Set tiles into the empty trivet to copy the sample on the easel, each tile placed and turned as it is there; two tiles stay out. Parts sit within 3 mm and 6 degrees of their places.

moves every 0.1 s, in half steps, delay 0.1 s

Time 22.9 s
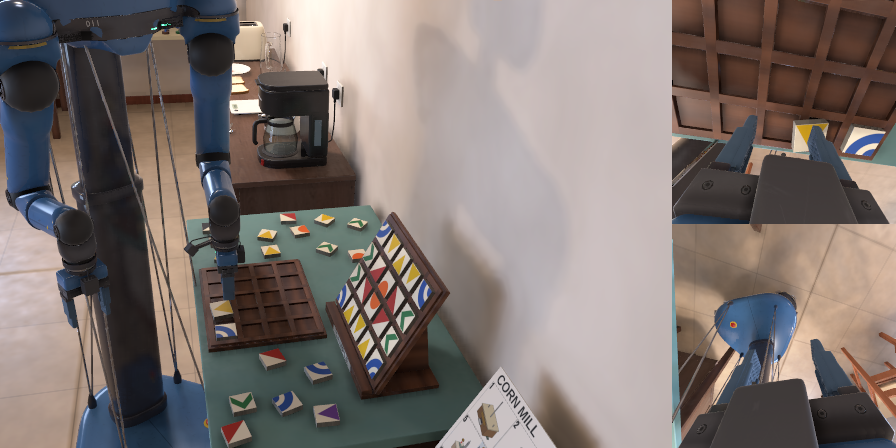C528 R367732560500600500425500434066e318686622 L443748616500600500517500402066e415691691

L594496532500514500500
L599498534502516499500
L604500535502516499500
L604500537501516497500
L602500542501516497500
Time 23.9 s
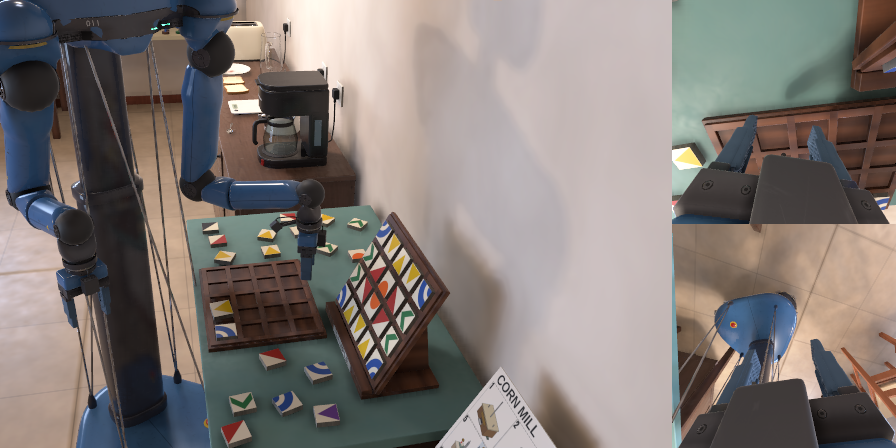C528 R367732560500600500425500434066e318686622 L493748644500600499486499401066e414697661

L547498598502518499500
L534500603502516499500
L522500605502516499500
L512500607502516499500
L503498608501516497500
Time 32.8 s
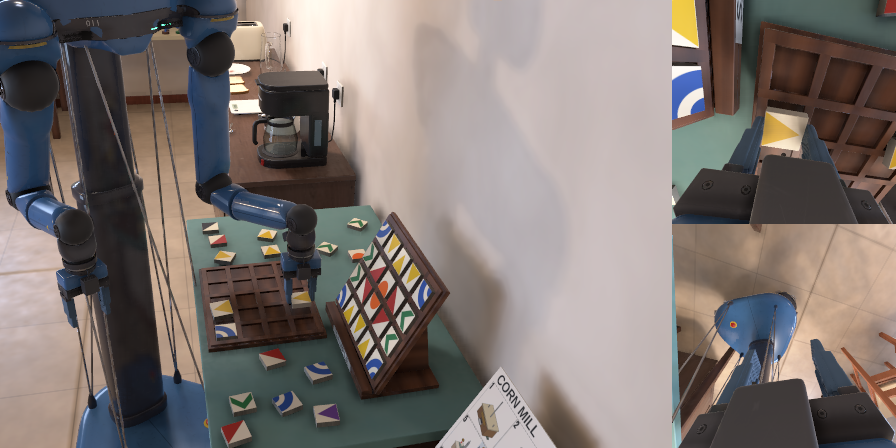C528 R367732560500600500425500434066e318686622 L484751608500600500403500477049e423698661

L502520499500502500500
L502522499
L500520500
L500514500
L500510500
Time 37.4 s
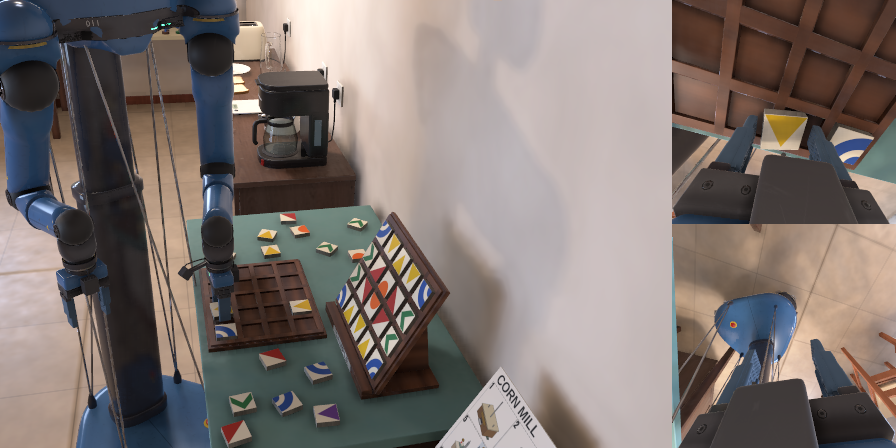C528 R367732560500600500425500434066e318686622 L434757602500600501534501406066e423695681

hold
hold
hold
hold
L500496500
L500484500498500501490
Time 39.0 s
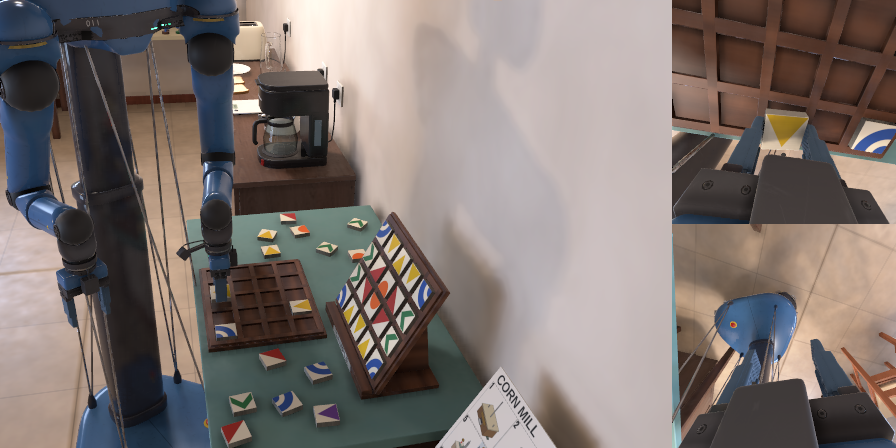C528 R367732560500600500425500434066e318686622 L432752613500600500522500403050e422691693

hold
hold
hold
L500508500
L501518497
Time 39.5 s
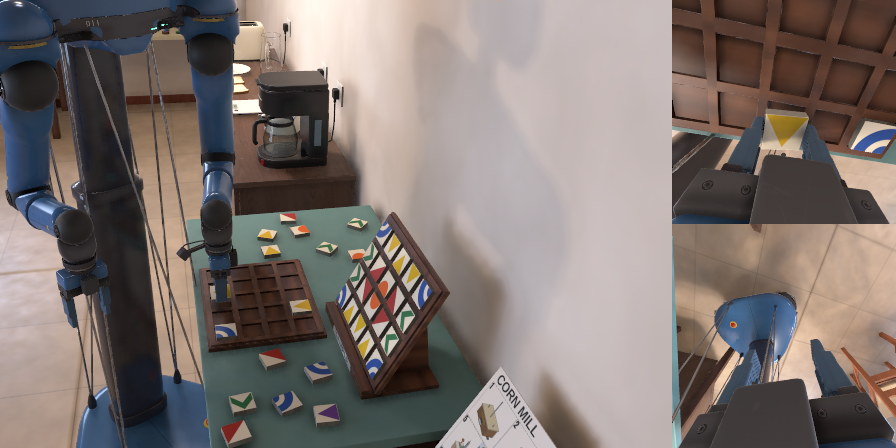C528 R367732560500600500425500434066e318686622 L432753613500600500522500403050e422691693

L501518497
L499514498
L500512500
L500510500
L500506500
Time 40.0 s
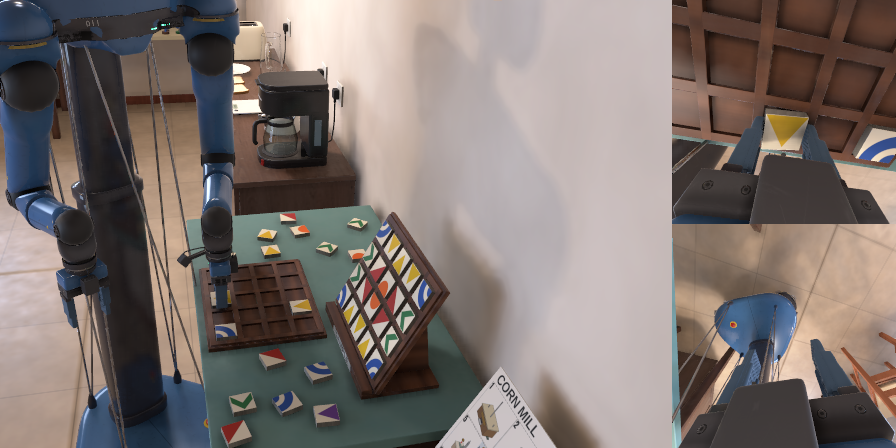C528 R367732560500600500425500434066e318686622 L432757613500600500522500403050e422691692

L500504500500500500510
L500504500500500500508
hold
hold
hold
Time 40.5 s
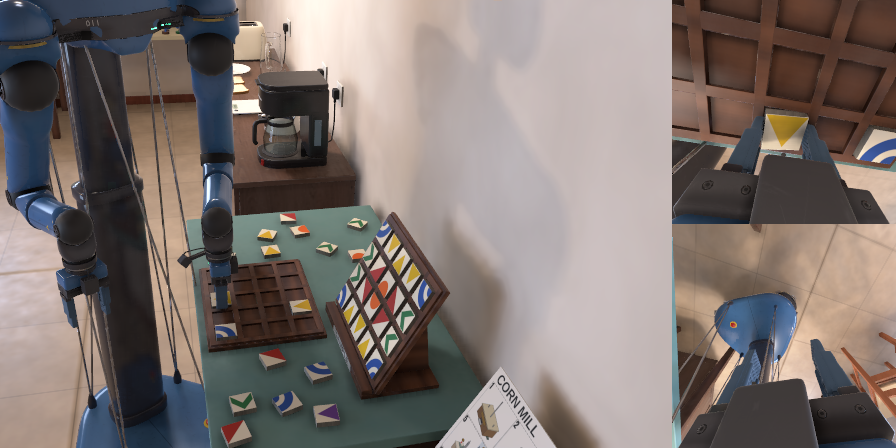C528 R367733560500600500425500434066e318686622 L432757613500600500522500403058e422691692

hold
L500496500
L500484500
L501472497
L510466487500498500500
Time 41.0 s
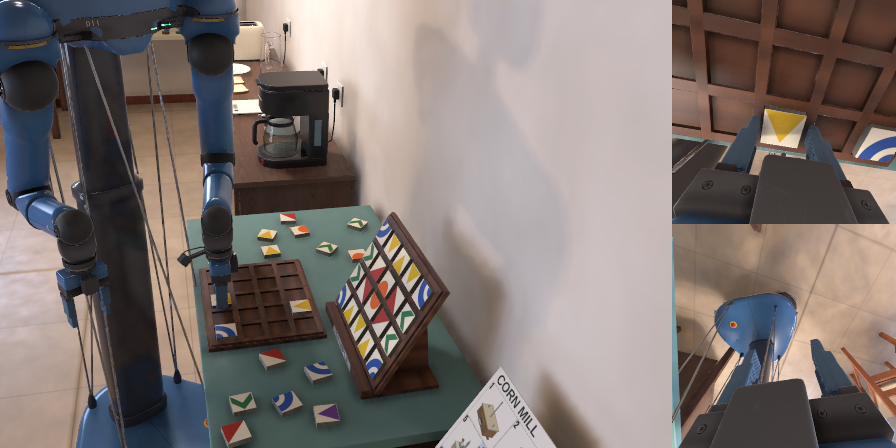C528 R367732560500600500425500434066e318686622 L432753613500600500522500403058e422691692

L521468472500496500508
L534476450500494500500
L547482432500492500500
L555490421502490499500
L560496417502490499500
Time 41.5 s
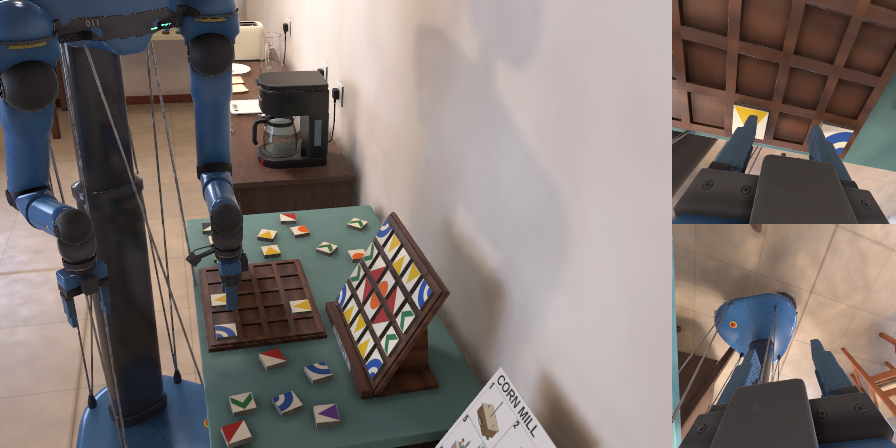C528 R367732560500600500425500434066e318686622 L442748598500600500529500404066e422696675

L561498414499490498500
L561498414499490498500
L562500416500490500500
L562502416500490500500
L557506420499490498500
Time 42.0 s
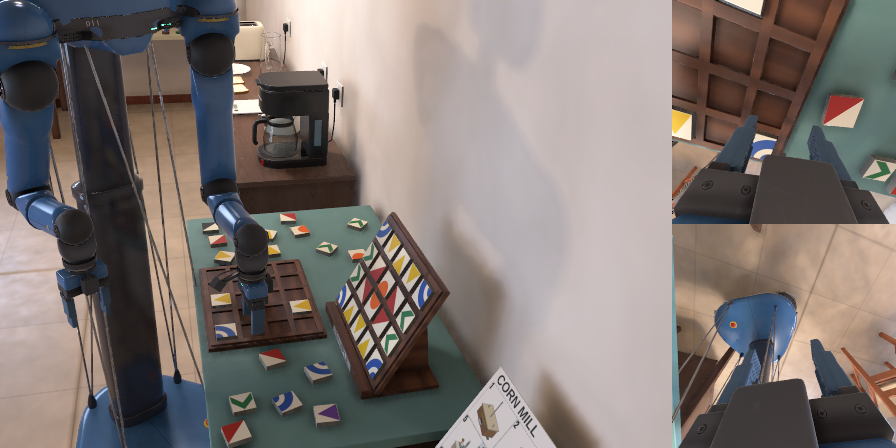C528 R367732560500600500425500434066e318686622 L461749572500600501539501408066e430697648

L551510427499490498500
L540512444
L530508461497496499500
L514504482
hold
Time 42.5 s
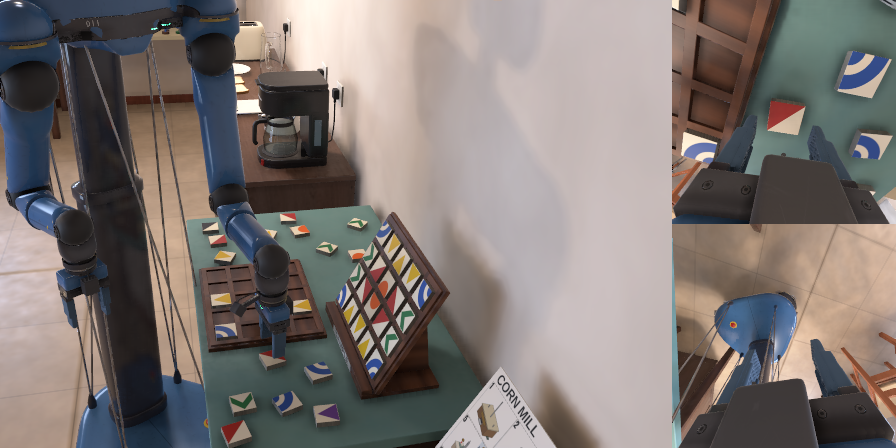C528 R367733560500600500425500434066e318686622 L469751561500600500543500410066e437694634

hold
L498500501500500500500
hold
L499502498
L500516500500498500500
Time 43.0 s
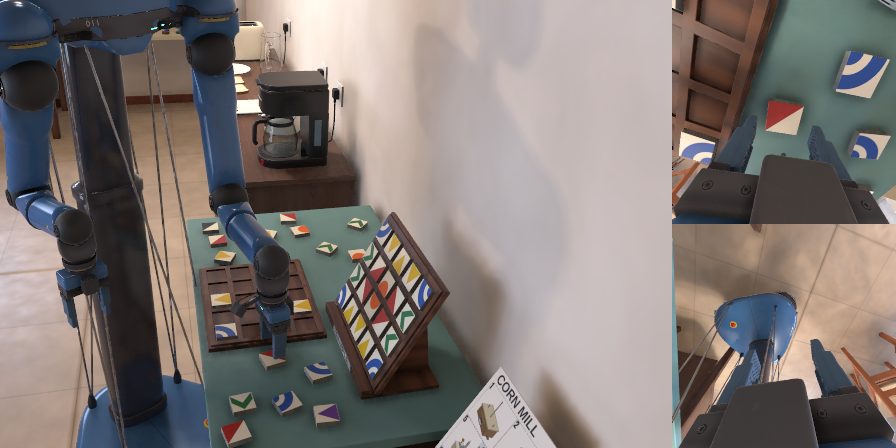C528 R367732560500600500425500434066e318686622 L469751561500600500543500410066e437694634

L498530501
L498534501500498500500
L500532500
L500524500
L500514500
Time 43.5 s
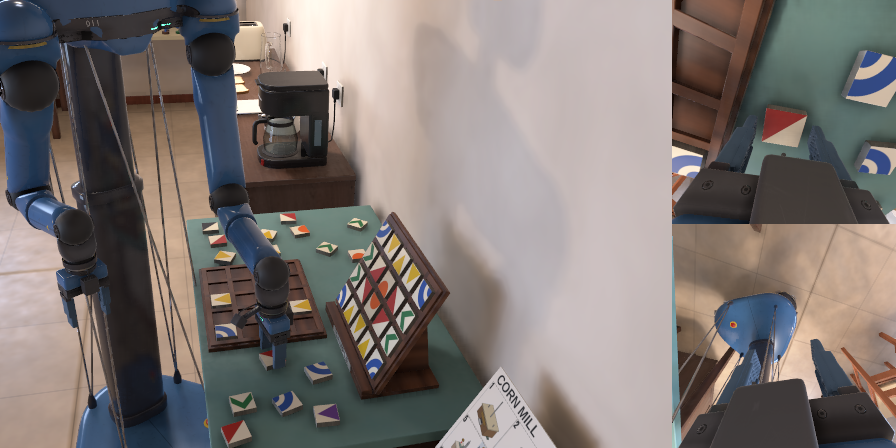C528 R367732560500600500425500434066e318686622 L469760561500600500544500410066e437694634

hold
L500500500
L500500500500500500478
hold
hold
L500498500
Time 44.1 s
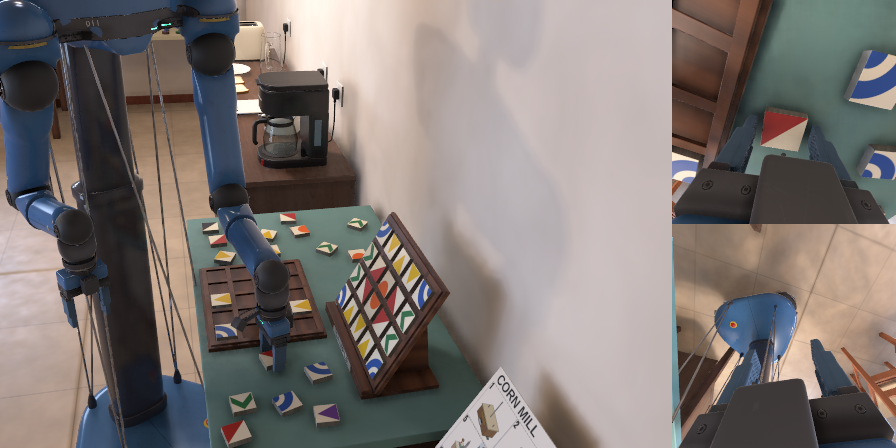C528 R367732560500600500425500434066e318686622 L469760561500600500544500410055e437694633

hold
hold
L500496500
L500482500
L499468503500500500490
L495462510500502500500
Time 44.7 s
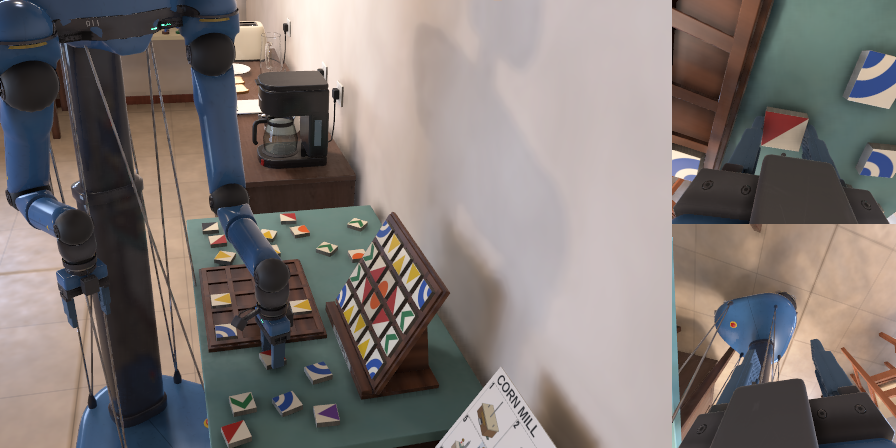C528 R367732560500600500425500434066e318686622 L469757561500600500544500410049e437694634

L491462521501504502500
L482466541501506502500
L474472560500510500500
L466482573500512500500
L463490581500512500500
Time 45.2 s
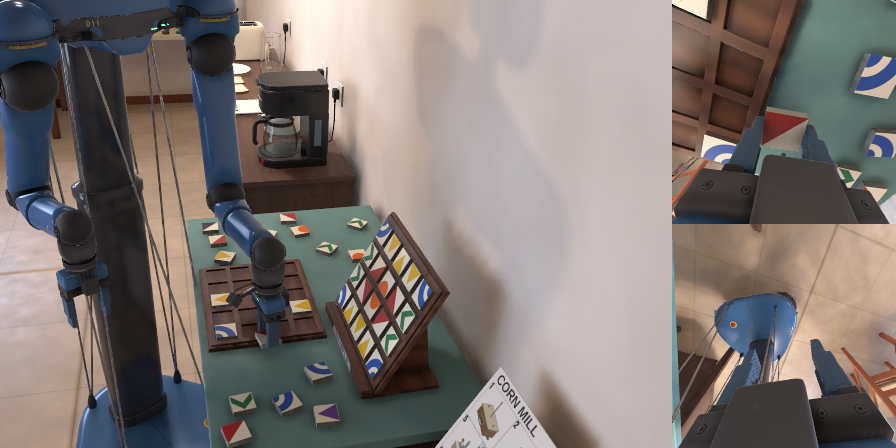C528 R367733560500600500425500434066e318686622 L464749571500600500539500408049e431697647

L464498585500514500500
L465502582502514499500
L466508578503512501500
L467512571501512502500
L476512554500510500500
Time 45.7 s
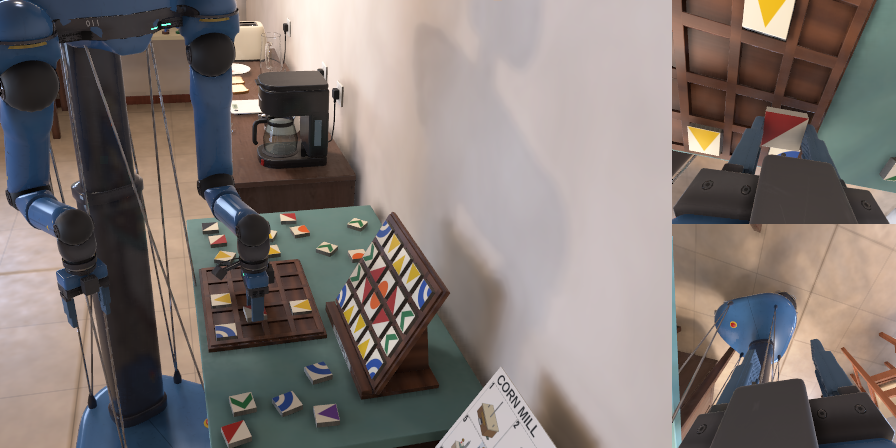C528 R367732560500600500425500434066e318686622 L455749594500600500527500404049e422697668

L485510538500506500500
L491506521
hold
hold
hold
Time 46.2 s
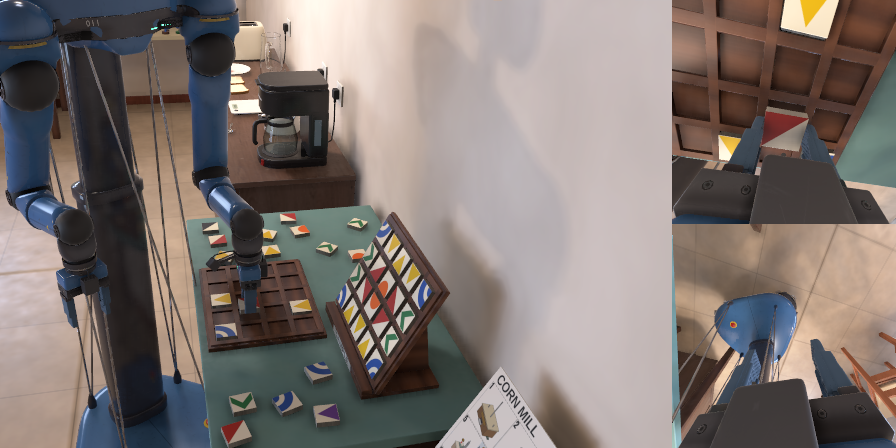C528 R367732560500600500425500434066e318686622 L452751601500600500523500403049e419696674

L500510500
L500522500502502499500
L500522500
L500518500
L500514500
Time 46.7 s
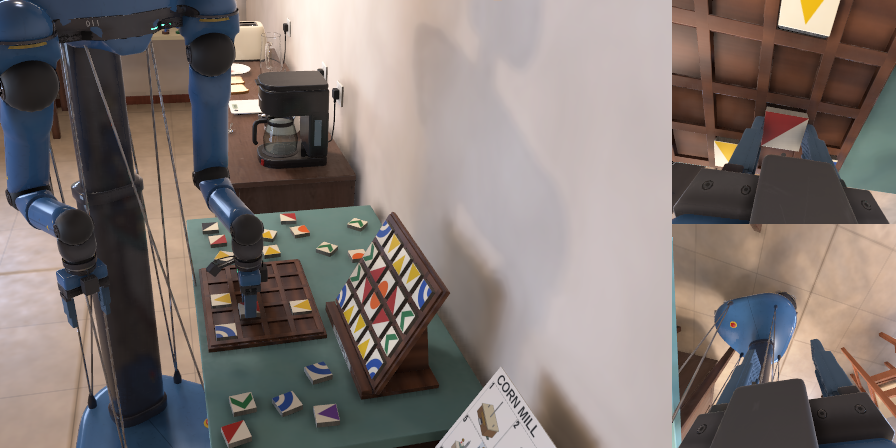C528 R367732560500600500425500434066e318686622 L452755601500600501522501402049e420696673

L500512500
hold
L500508500500500500510
L501504497500500500506
hold
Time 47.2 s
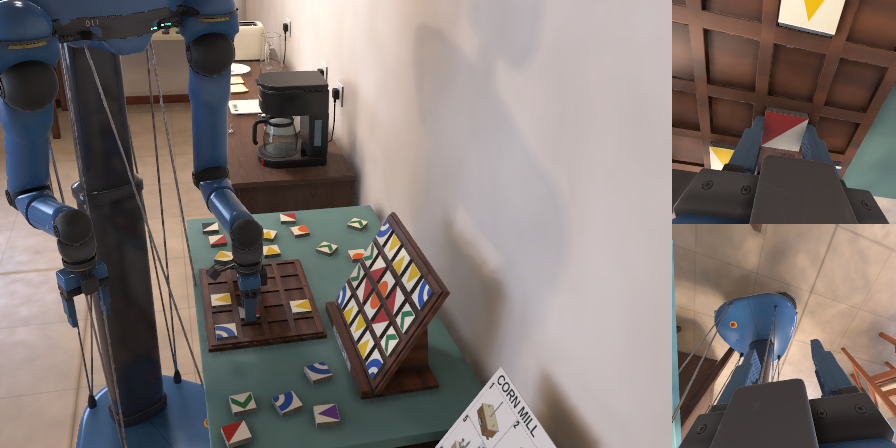C528 R367732560500600500425500434066e318686622 L452757601500600501522501403049e420696674

L500500500
L498498501
L498486501
L501472502
L511466511
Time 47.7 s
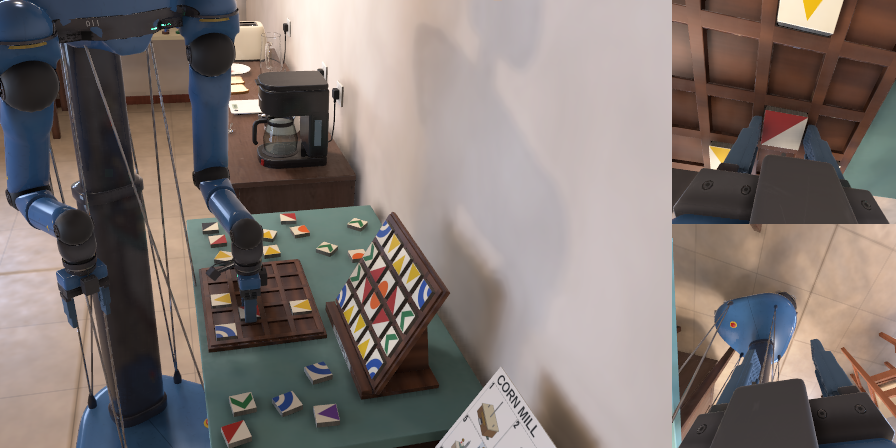C528 R367732560500600500425500434066e318686622 L452754601500600501522500403055e420696674

L524468523500500500511
L544474541
L558482555500498500500
L566490564
L572496569
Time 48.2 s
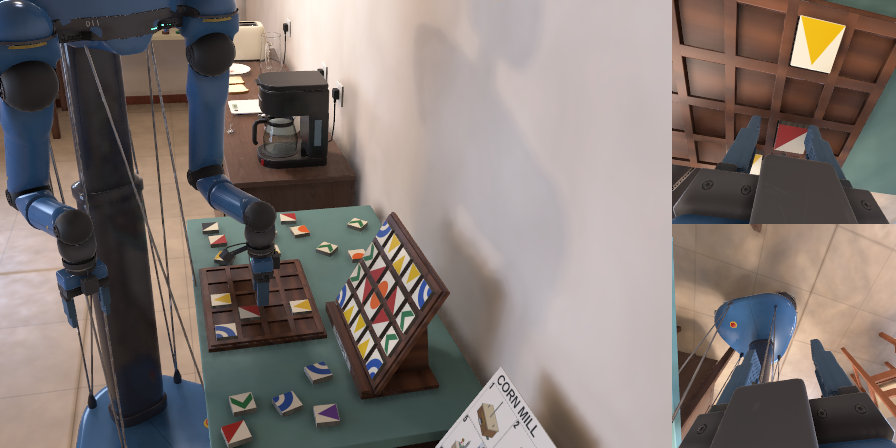C528 R367732560500600500425500434066e318686622 L464748613500600500523500403066e413695674

L573498570
L573500570
L575500572502498499500
L573500572
L571502573
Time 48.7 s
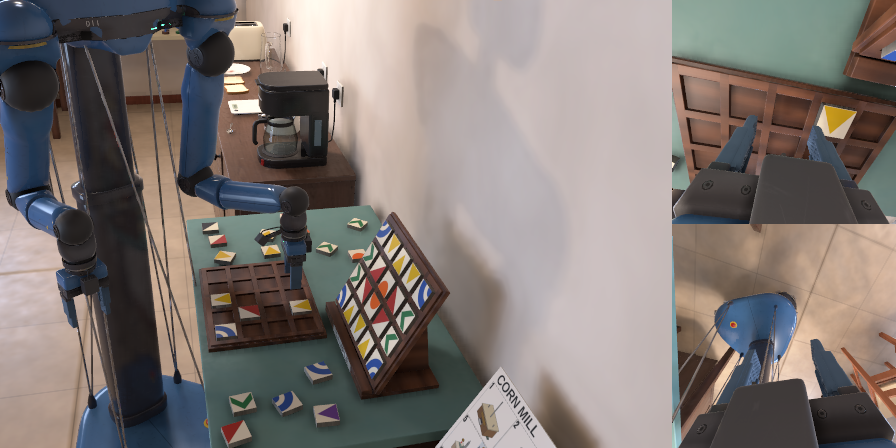C528 R367732560500600500425500434066e318686622 L484748632499600500524500403066e412696665

L572500575
L570500576501498497500
L568500576
L569500578
L569500578
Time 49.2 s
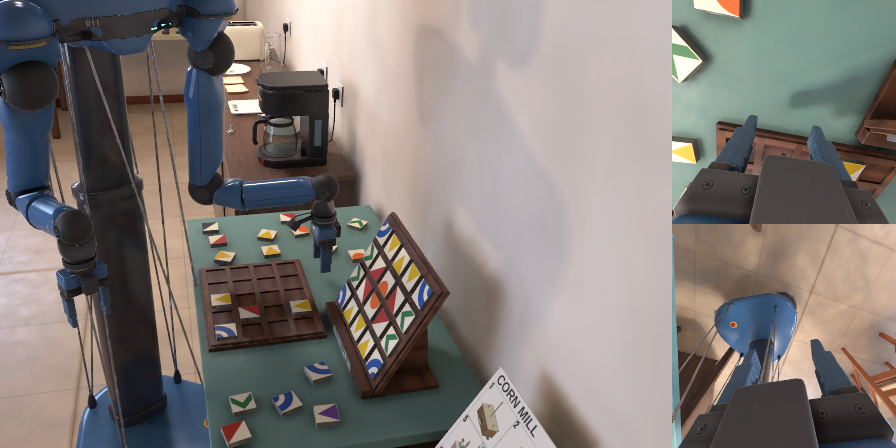C528 R367732560500600500425500434066e318686622 L503748653500600500525500403066e424698658

L567502579
L567502577502498499500
L563506574
L558510567
L546512553
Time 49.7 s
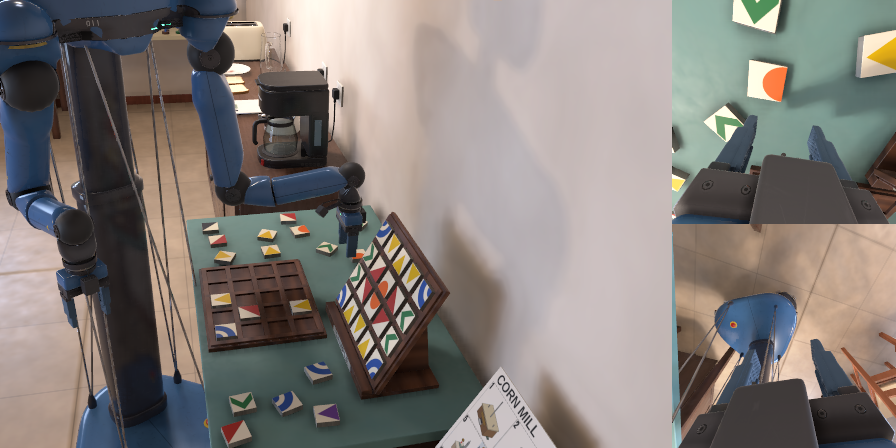C528 R367732560500600500425500434066e318686622 L520750674500600500526500403066e441696661

L531510535
L515504518
hold
hold
hold
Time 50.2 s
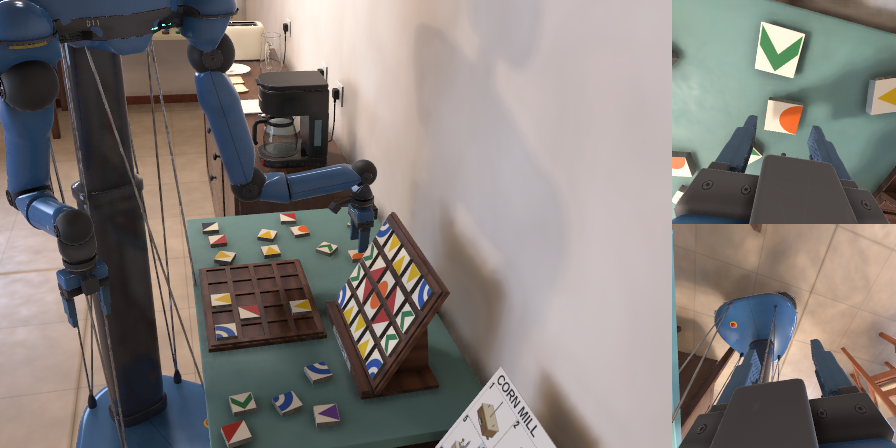C528 R367732560500600500425500434066e318686622 L524751679500600501526500403066e446695662

L501516502498498501500
L501532504
L501536502
L500532500
L500524500
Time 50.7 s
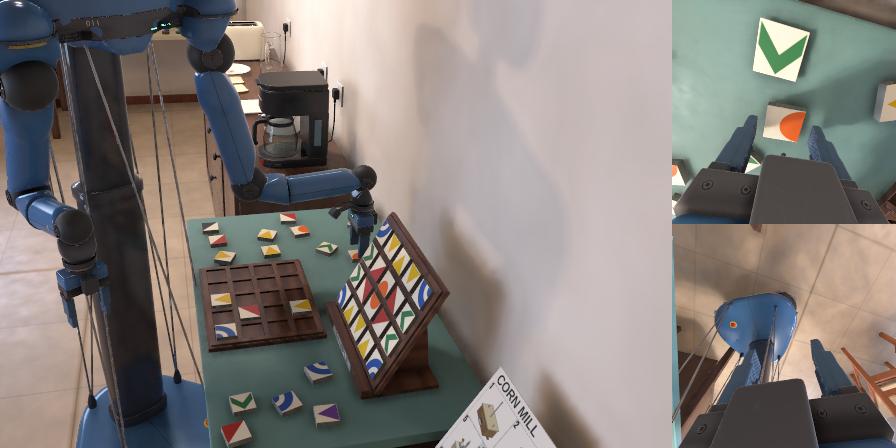C528 R367732560500600500425500434066e318686622 L525758679500600500526500404066e447695663

L500514500500500500478
hold
hold
hold
hold
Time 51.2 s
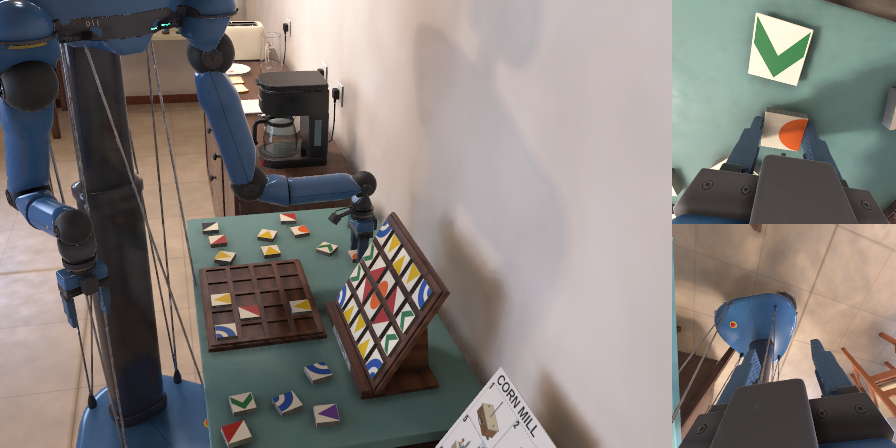C528 R367732560500600500425500434066e318686622 L525760679500600500526500404049e447695663

hold
L498498501
L498484501500500500490
L499468498
L492460490500506500500
L483458479500516500500
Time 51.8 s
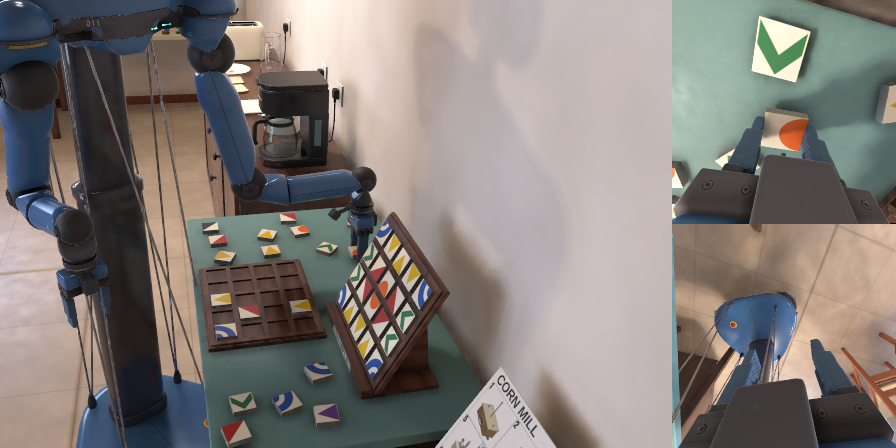C528 R367732560500600500425500434066e318686622 L524755678500600500525500403049e446696662

L467462459500530500500
L451470440500542500500
L439484427500550500500
L435494422500556500500
L435498420498558501500
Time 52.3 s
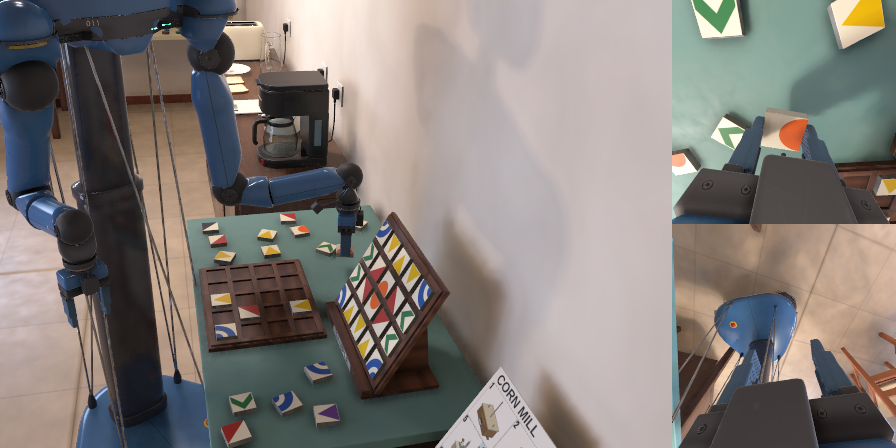C528 R367733560500600500425500434066e318686622 L509748660501600501479501402049e431698658

L435500420498556501500
L435500420498556501500
L431500422498558501500
L428500425498558501500
L423502429498558501500
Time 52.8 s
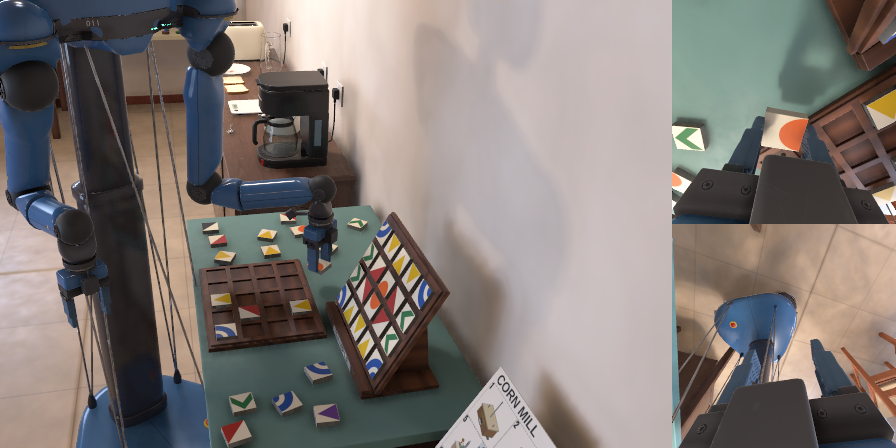C528 R367732560500600500425500434066e318686622 L492748640500600500435500424049e415697661

L419502435499556503500
L417504440501554502500
L420508443498552501500
L425512450498548501500
L441512463498538501500
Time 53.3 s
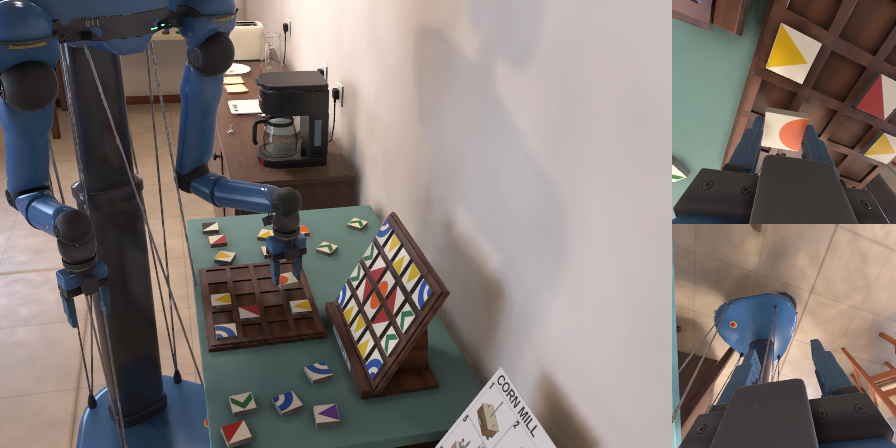C528 R367732560500600500425500434066e318686622 L468750623500600501405501469049e407694674

L458512475498526501500
L480506486498512501500
L493502494
L499500498
L500500500
L500502500
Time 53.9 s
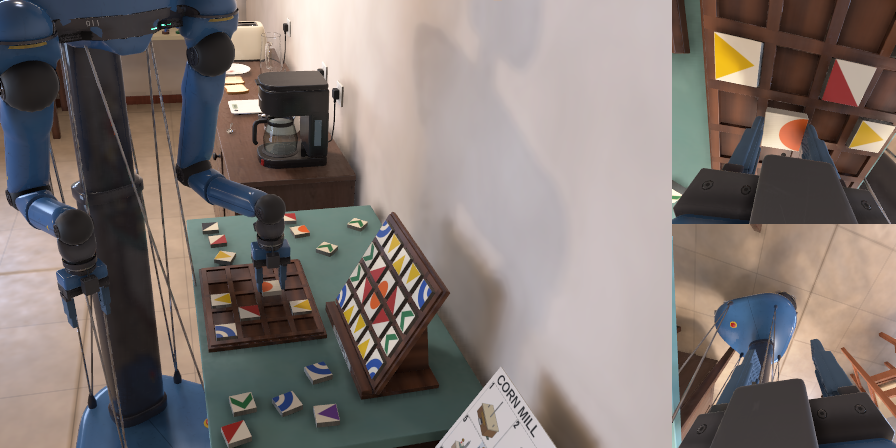C528 R367732560500600500425500434066e318686622 L464751621500600500403500477049e407694677

L500510500500502500500
L502518499
L502520499
L500518500
L500514500
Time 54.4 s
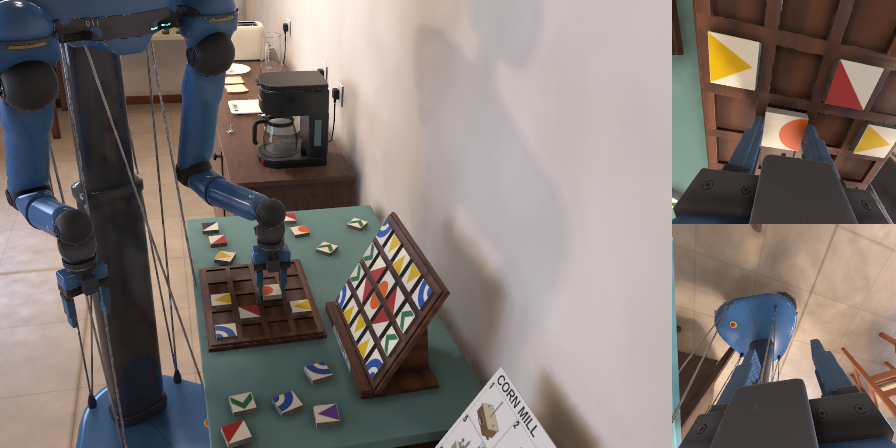C528 R367732560500600500425500434066e318686622 L464755621500600500403500478049e407694677

L500510500
L500506500
L500504500500500500510
L500502500500500500506
hold
